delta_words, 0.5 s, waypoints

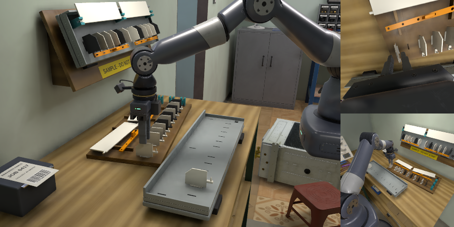R -68 390 863, 0 100 0, 22 0 98, 23. Base. Camera 467, 1 34 94, 100 -2 0

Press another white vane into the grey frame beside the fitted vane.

R right 1 down 40 tipaway 0 B500500500
